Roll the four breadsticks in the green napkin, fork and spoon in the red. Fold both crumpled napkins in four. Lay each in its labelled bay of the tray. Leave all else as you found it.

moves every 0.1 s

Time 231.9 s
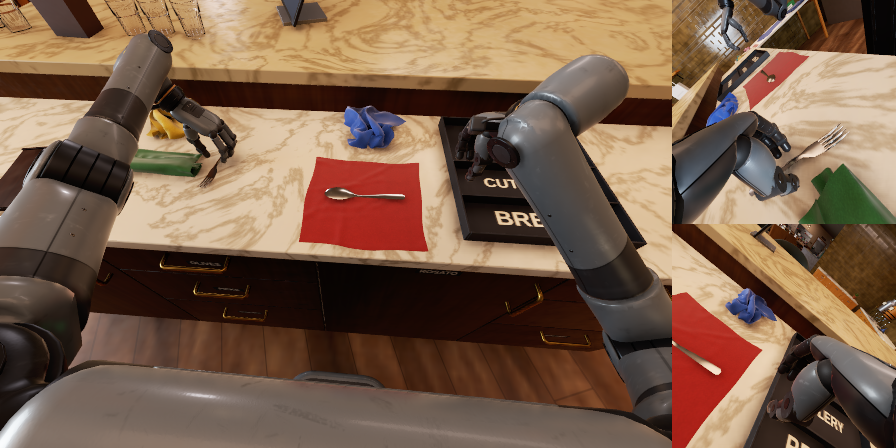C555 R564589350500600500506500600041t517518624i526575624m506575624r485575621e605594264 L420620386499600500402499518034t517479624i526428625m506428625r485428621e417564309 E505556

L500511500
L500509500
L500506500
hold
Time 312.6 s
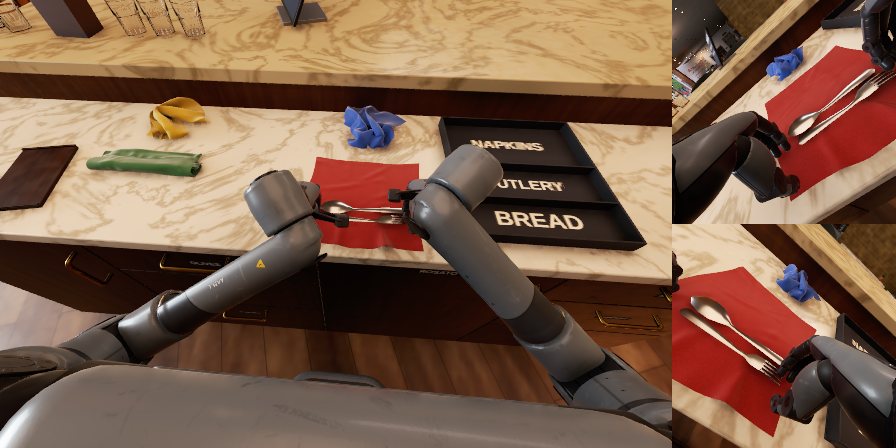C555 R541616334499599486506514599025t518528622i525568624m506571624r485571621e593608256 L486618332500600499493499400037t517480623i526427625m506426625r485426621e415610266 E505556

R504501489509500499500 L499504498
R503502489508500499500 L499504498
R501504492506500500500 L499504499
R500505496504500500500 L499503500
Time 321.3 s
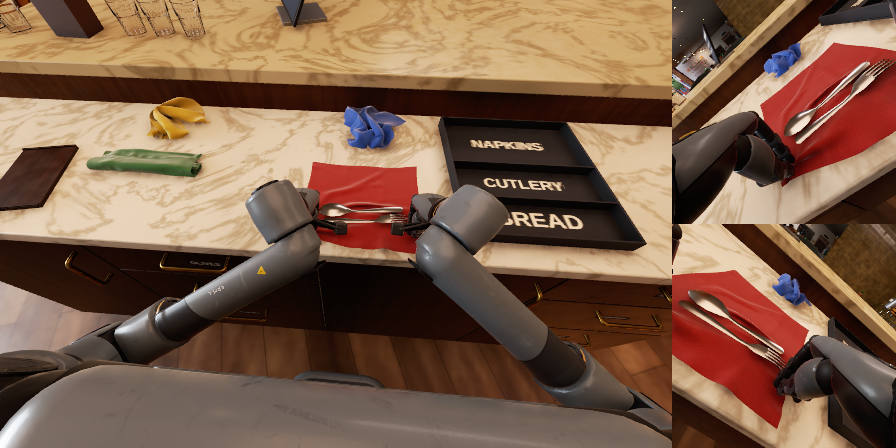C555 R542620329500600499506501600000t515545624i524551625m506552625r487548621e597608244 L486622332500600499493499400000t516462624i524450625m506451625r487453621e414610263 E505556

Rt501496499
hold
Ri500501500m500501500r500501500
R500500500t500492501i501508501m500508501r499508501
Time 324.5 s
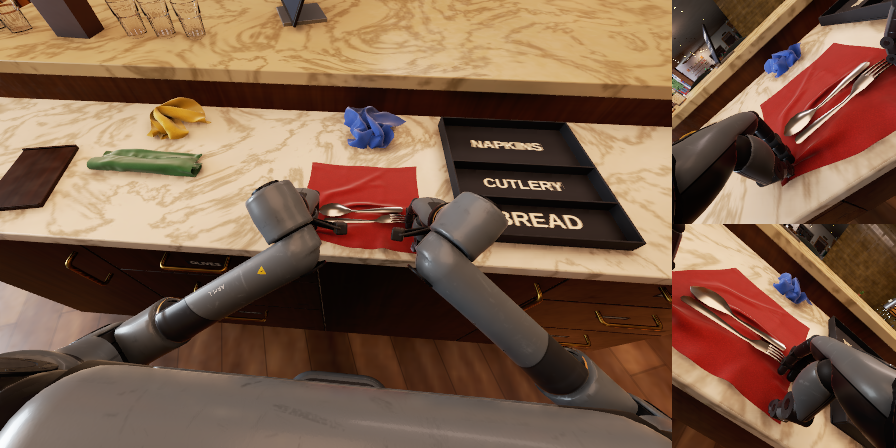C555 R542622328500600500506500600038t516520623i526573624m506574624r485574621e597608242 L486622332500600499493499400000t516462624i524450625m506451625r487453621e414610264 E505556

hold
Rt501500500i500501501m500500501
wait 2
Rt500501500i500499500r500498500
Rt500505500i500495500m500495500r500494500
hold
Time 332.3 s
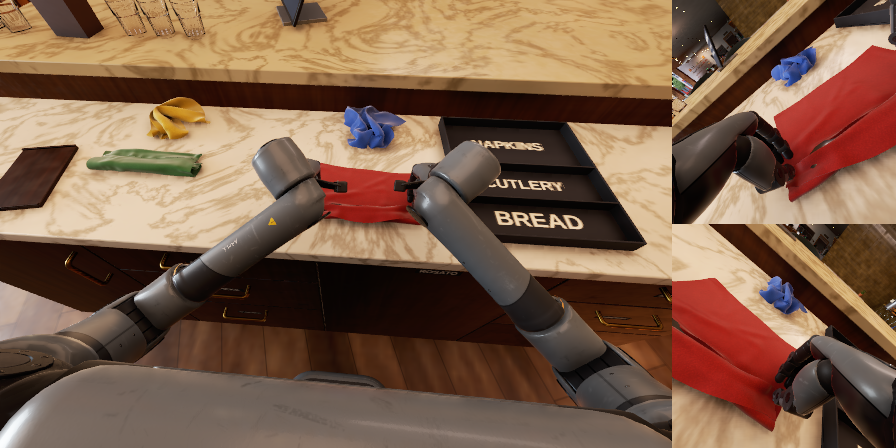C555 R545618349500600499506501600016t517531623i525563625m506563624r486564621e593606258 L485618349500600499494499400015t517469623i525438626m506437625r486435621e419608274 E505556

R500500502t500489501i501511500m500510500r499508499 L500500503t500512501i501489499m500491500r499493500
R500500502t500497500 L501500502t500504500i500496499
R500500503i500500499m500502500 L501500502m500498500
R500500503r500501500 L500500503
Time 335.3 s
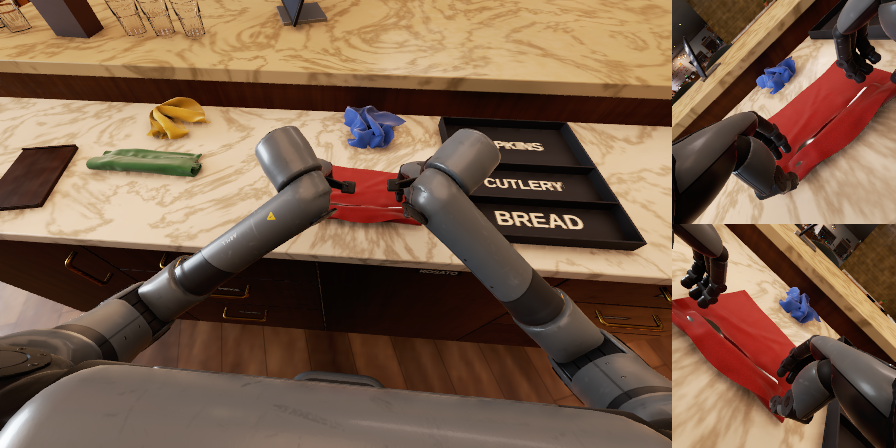C555 R537612342501600492493508599028t517525623i526569624m506569624r485569621e593605262 L491613342498600493481492402029t517476624i526431625m506431625r485431621e421607278 E505556

R488501489496494500500 L510501489496506501500
R487501490496493500500 L511501489496506501500
R486502491495493500500 L512501488495507501500
R485503491494493499500 L513502489494508501500
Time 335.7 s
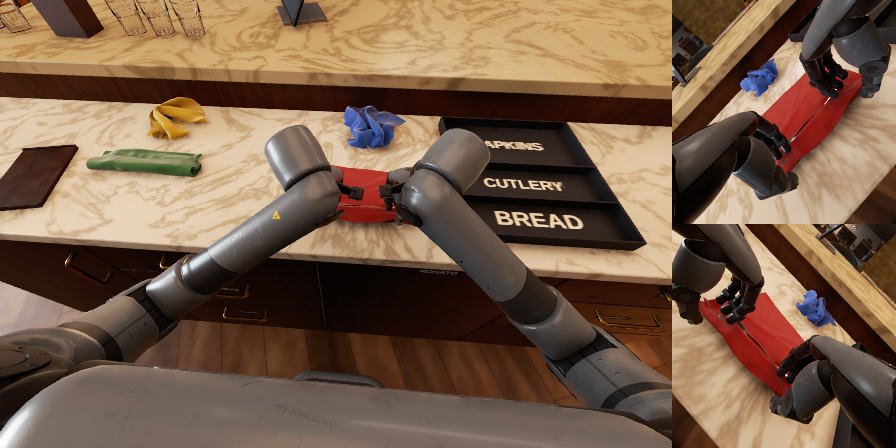C555 R531613337502599485483515597028t517525623i526569624m506569624r485569621e591605264 L496614337495599486471485405029t517476624i526431625m506431625r485431621e423607279 E505556

R486504492494493499500 L513504490494507502500
R490505495496495499500 L509505493496505502500
R495507497498497500500 L504506497
R498508498 L501507499499500500500
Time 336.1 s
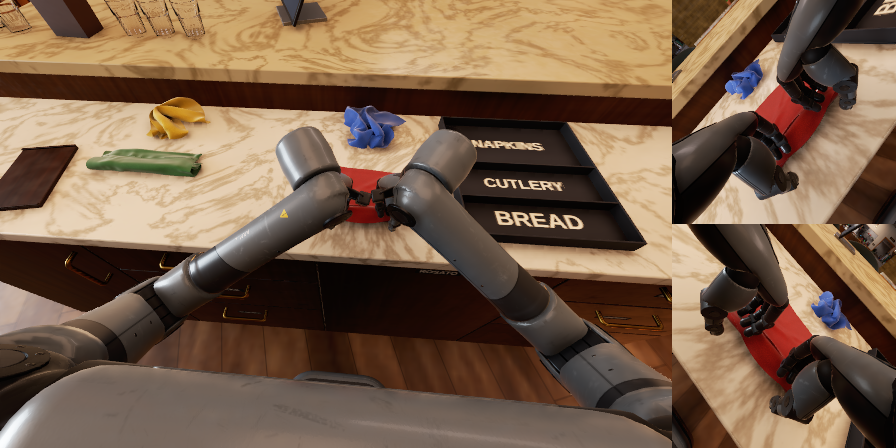C555 R528616335504598481476520595028t517525623i526569624m506569624r485569621e589605265 L499616334493598482465481408029t517476624i526431625m506431625r485431621e425607281 E505556

R499507499 L500507499
L500504500
L500501500500500501500
hold
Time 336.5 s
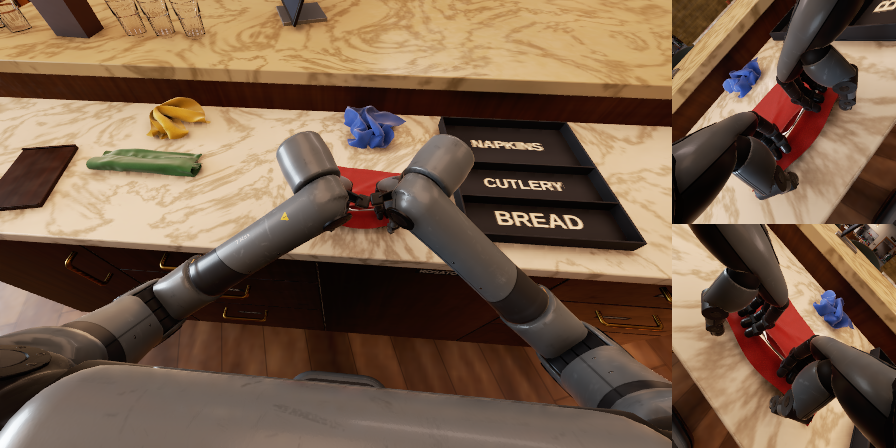C555 R528617335504598480476520595028t517525623i526569624m506569624r485569621e589606265 L499617334493598481465480408029t517476624i526431625m506431625r485431621e425607280 E505556

L500500500
hold
R500500500
R500501499 L500501499
R500502498 L500502498
R500502497 L500502498
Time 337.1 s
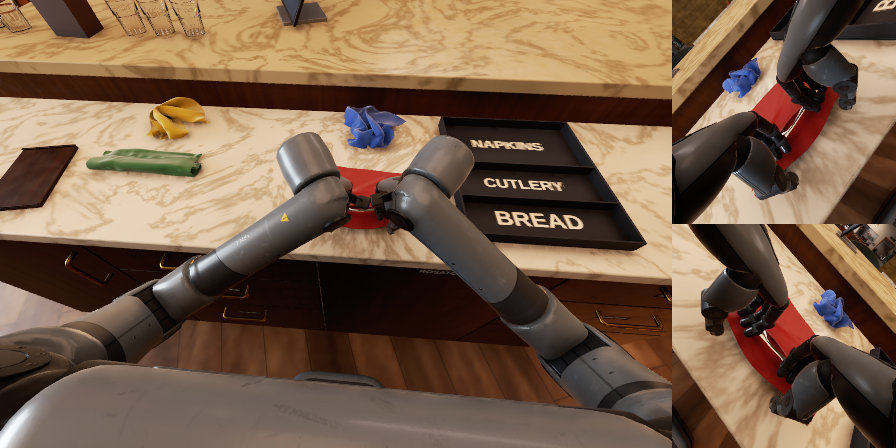C555 R528617334504598481477520595028t517525623i525568624m506569624r485569621e590606264 L499618334493598482465480408029t517476624i526431625m506431624r485431621e425607279 E505556

R500503497 L500503498
Ri500501501m500500501
hold
hold
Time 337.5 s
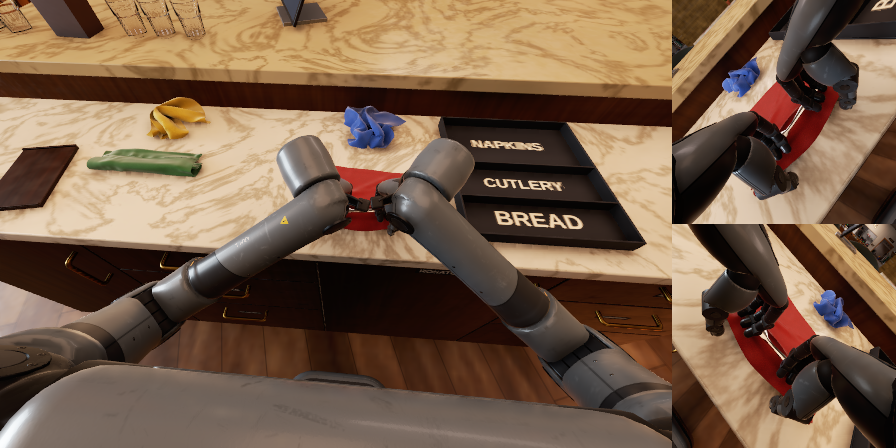C555 R528618334504598481477519595027t517525623i525568625m506568624r485569621e590606264 L499618334493598482465481408028t517476624i526431625m506431624r485431621e425608279 E505556

Rm500502501
Ri500503500
R500502501m500503501 L501500501
R500502503 L501500502
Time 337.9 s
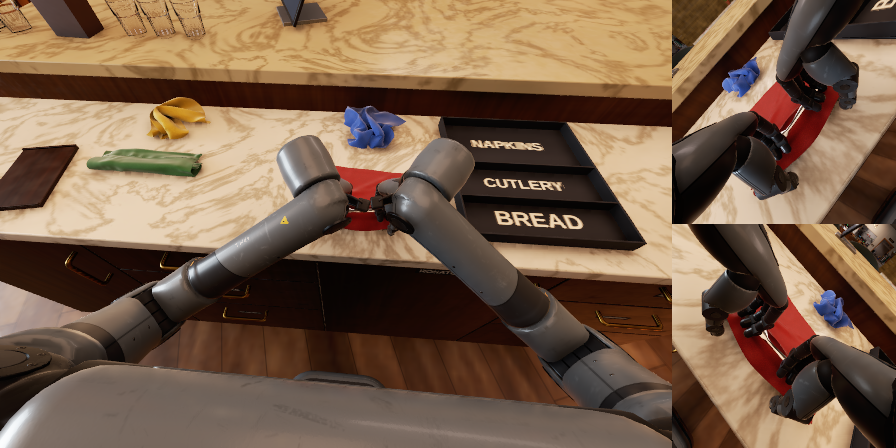C555 R528617334504598481476519595027t517524623i525568624m506568624r485569621e590606264 L499618334493598482465480408028t517476624i526431625m506431624r485431621e425608279 E505556

R500501505m500503501 L501499504
R500501506 L500498505
R500500507m500503501 L500498506
R500500508i500502501 L500499507
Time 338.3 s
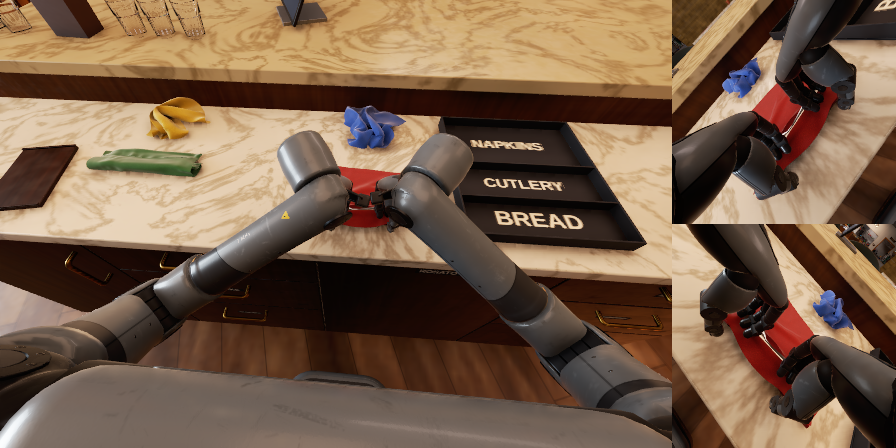C555 R528617336504598481476520595028t517524623i526569624m506569625r485569621e589606265 L499618335493598481465480408028t517476624i525431625m506431624r485431621e425607280 E505556

R500501508 L501500507
R501501508 L501500507
R501501508 L501499507
R500501508 L501500507
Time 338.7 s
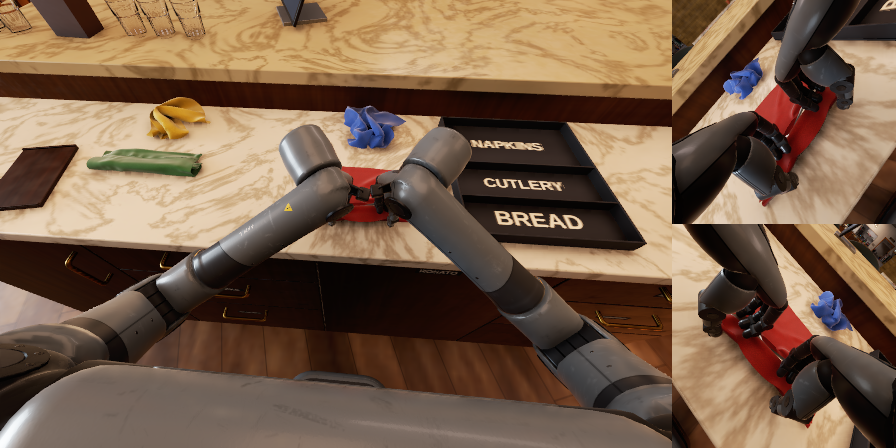C555 R528617340504598481476520595029t517525623i526569625m506570625r485569621e589605268 L500618338493598481465480408028t517476624i526431625m506431624r485431621e426606282 E505556

R500501508i500501500 L501500508
R501501507m500501500 L501500508
R501501507m500500501 L501500508
R501501508m500500501 L500500508
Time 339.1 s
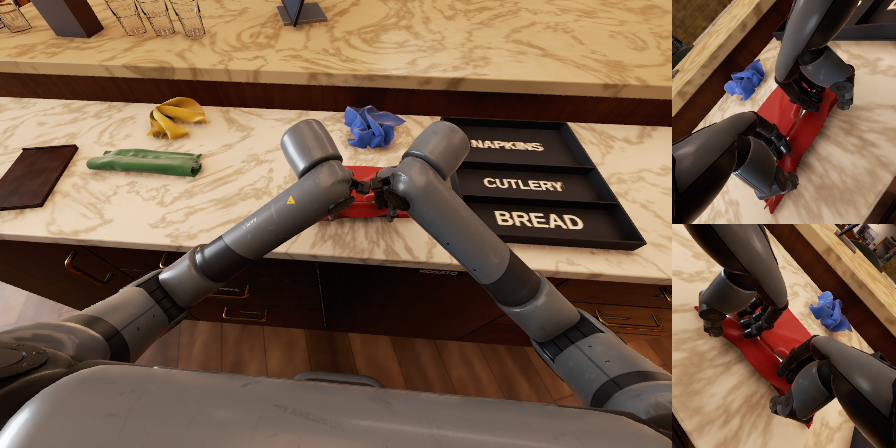C555 R528617342504598480476520595028t517525623i526569625m506570625r485569621e588604269 L500618341493598482465480408028t517476624i526431625m506431624r485431621e427606283 E505556

R501501509m500500501 L500500508
R501501509m500501500 L501500509
R500501508 L501499509
R500501507500500499500i500502500 L501499508
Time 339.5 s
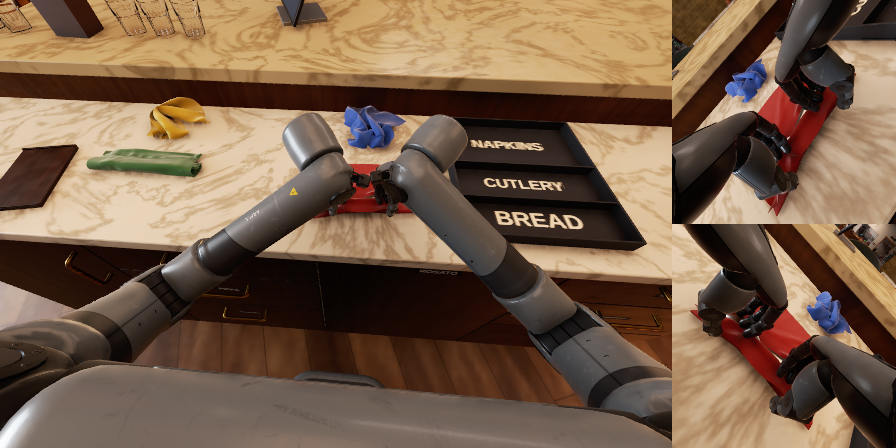C555 R528617346504598480477520595028t517525623i525569625m506569625r485569621e587603272 L500617345493598482465480408028t517476624i526431625m506431624r485431621e428605285 E505556

R500501505 L501500506
R500501504m500501500 L500500504
L500500502
hold
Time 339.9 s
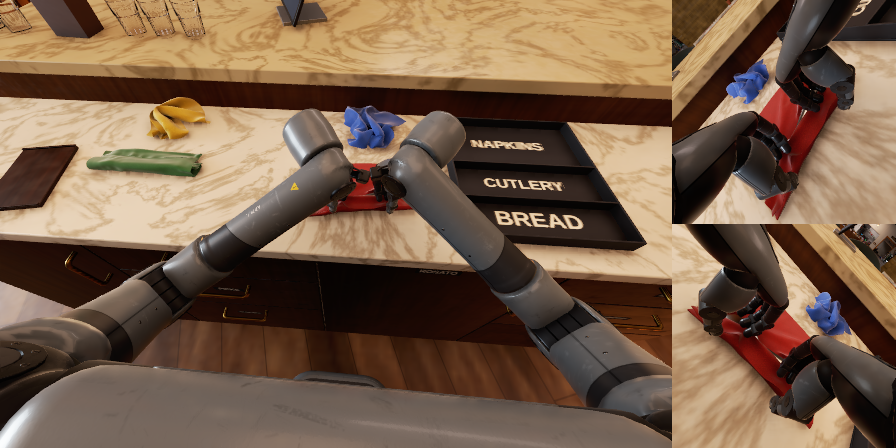C555 R528617348504598480476520595028t517525623i525569624m506569625r485569621e587603273 L500617347493598482465481408028t517476624i526431625m506431624r485431621e428604286 E505556

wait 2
R500496500t500497500i501506500m500505500r500503500 L500496500t500502500i500497500m500497500r500497500
R501491500t500495500i501508500m500506500r500505500 L499491501t500504500i500496500m500495500r500495500
R503486501t500496500i501505500 L498488501i500496500m500496500
R505485501501501500500i500501500m500501500 L496487501500499500500
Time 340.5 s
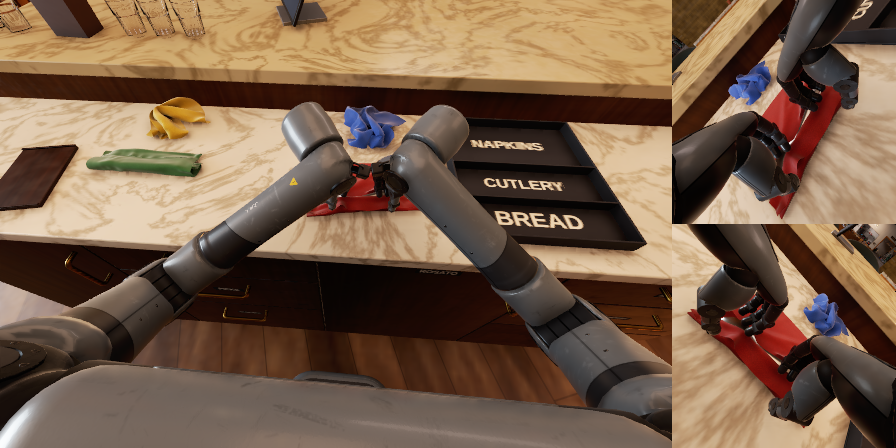C555 R529614348505598480477520595038t517521623i526575624m506575625r485573621e587602274 L500614347493598481465480408035t517479624i526427625m506427624r485427621e429603287 E505556

R510486502502503500500i500498500m500499500 L491487504502497500500
R515487505503506500500 L486489507503494500500
R521489508505509500500 L481491511505491499500
R526491510507511500500 L477492514507489498500
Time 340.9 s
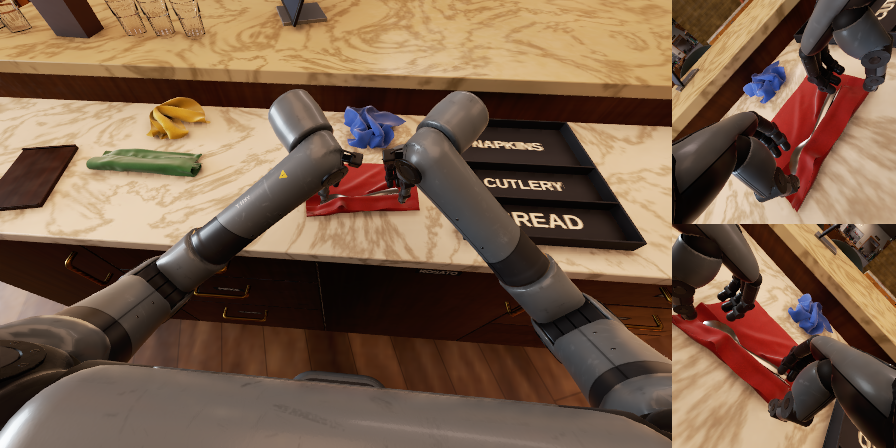C555 R535608350503599485485515598037t517520623i526574624m506574625r485574621e589601274 L494609350495599486473485405037t517480624i526427625m506426625r485426621e426603287 E505556

R530494511508512500500 L474494516508488498500
R530495511509513500500 L474496516508487498500
R526498510507511500500 L478498514507489499500
R519499508505508501500 L484499510506492499500
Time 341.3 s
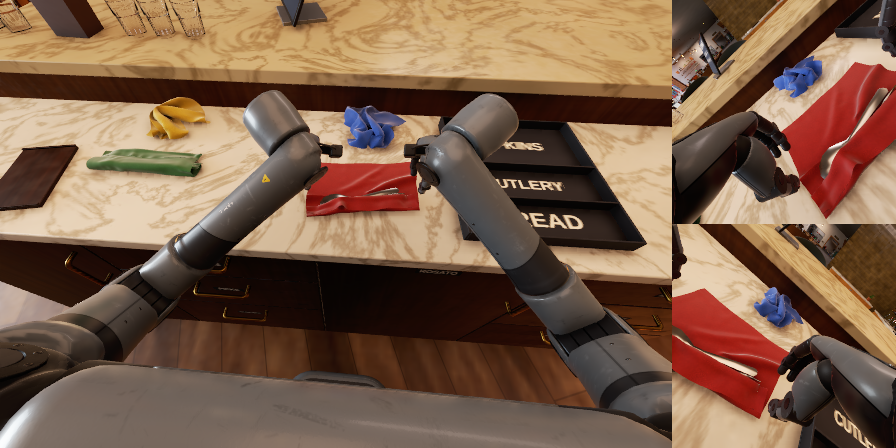C555 R547606356500600496502504600037t517520623i526574624m506574625r485574621e593601269 L484607357499600496490496401037t517480624i526426625m506426625r485426621e421603284 E505556

R510500504503504500500 L491500506
R503500501
hold
hold
Lt500501500i500498500m500501500
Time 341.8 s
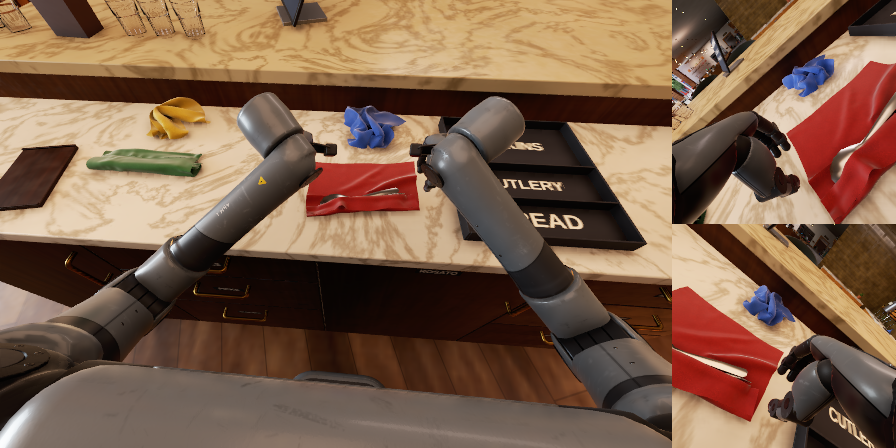C555 R550606357500600499506501600037t517520623i526574624m506574625r485574621e594602268 L481608359500600499493499400037t517480624i526426625m506426625r485426621e420604283 E505556

Lt500508501i501491502m500508497r500505498
Lt500520501i502482502m500521480r501519487
Lt500528499i502475499m500528461r502531468
Lt500523498i502478497m500520457r502527454
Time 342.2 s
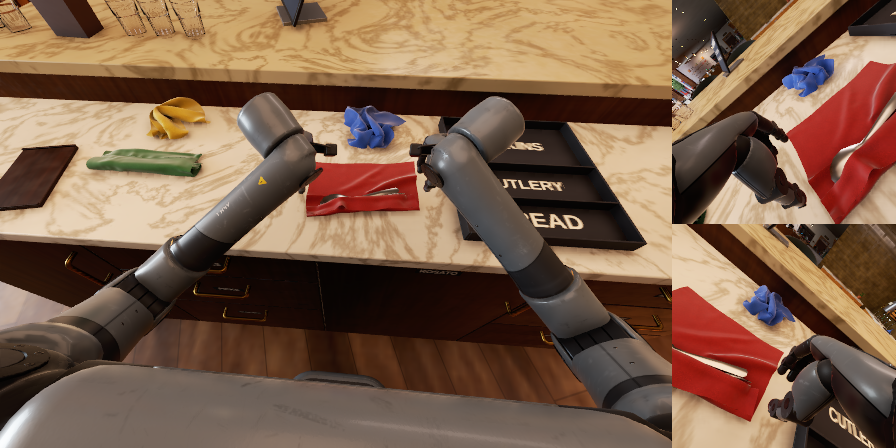C555 R550606357500600499506501600037t517520623i526574624m506574625r485574621e594602268 L481608359500600499493499400057t517502624i528404626m506453595r487453598e420604283 E505556

Lt500515497m500508472r500513461
Lm500501489r500503478
Lm500500497
Lr500500497
Lm500500499
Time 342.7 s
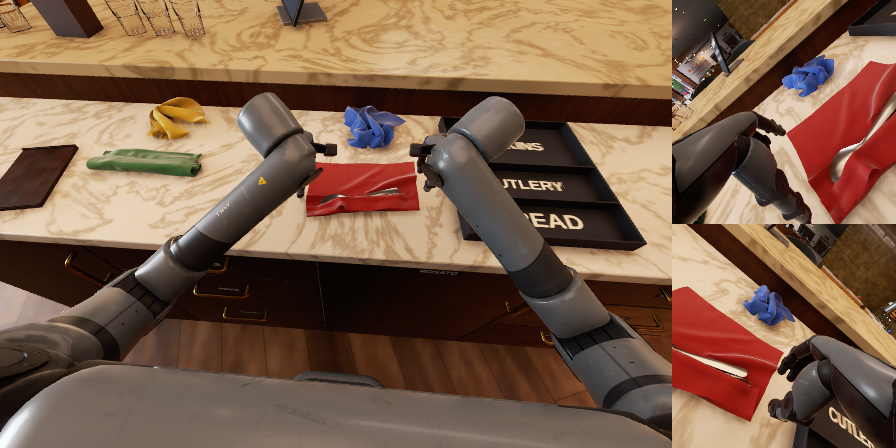C555 R550606357500600499506501600037t517520623i526574624m506574625r485574621e594602268 L481608359500600499493499400070t517512622i529395624m506456576r487460567e420604283 E505556

hold
Lt500492502i499506501
L502500498500502500500t500486502i499512501
L503500497500505500500t500483502i498515501
L505500496500509500500t500488500i499512500
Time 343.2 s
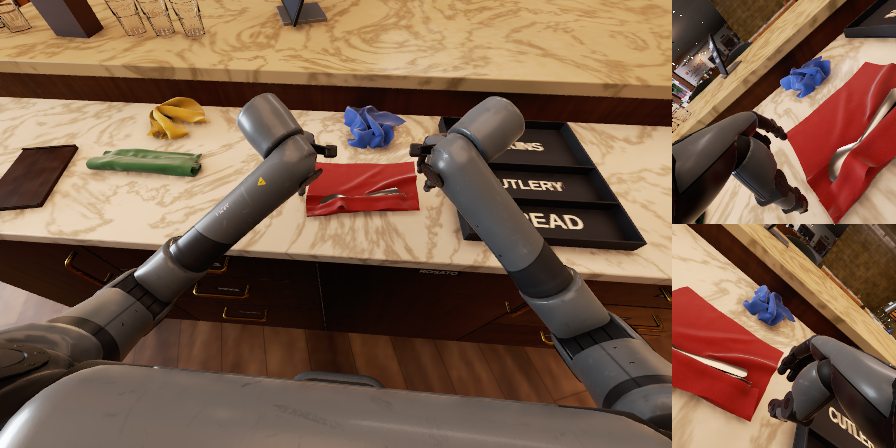C555 R550606357500600499506501600037t517520623i526574624m506574625r485574621e594602268 L482608358500600499490499401052t517500624i528407625m506456575r487460566e420604282 E505556

L506500495500512500500t500491500i499512500
L507501494500514500500t500490500i499511500
L508501493500515500500t500488500i499512500
L508500493501515500500t500490500i499512500
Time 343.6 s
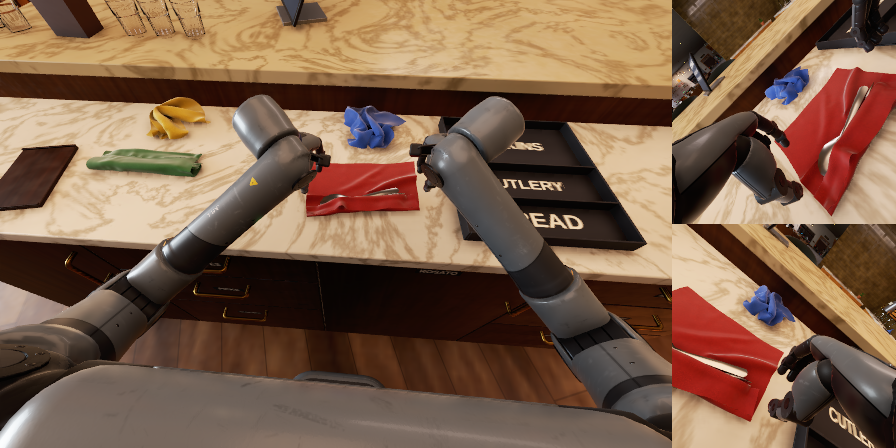C555 R550606357500600499506501600037t517520623i526574624m506574625r485574621e594602268 L485608356500600499473499404035t517489624i527420625m506456575r487460566e418603281 E505556

L508500493501515500500t500493500i499505500
L508501494500516500500t500493500i499506500
L508501494500516500500t500501499i499505499m500500499
L507501494500516500500t501491498i499515497m500500497r500500498
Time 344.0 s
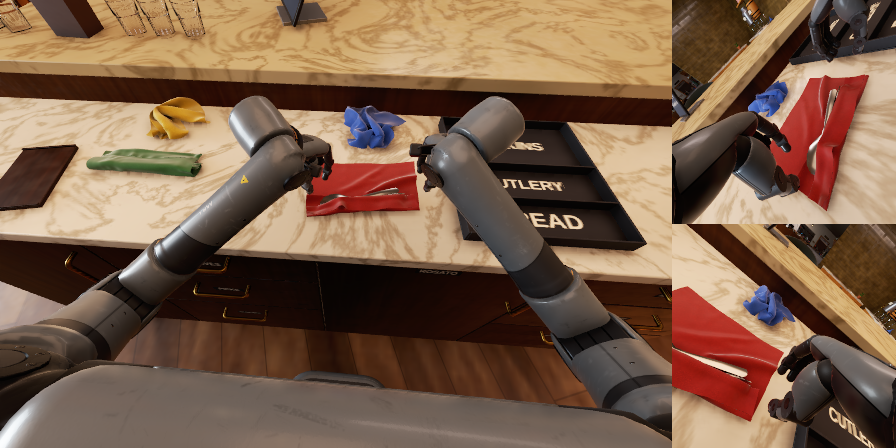C555 R550606357500600499506501600037t517520623i526574624m506574625r485574621e594602268 L489608353499600500449500414019t517479624i526430625m506456575r487460566e416602281 E505556

L507501494500516499500t500497500i500501500m500500499r500500501
L507501495500516499500t501492499i500505499r500500499
L507501495499515500500t500501501i501493502m500500502r500500501
L507501496500515500500
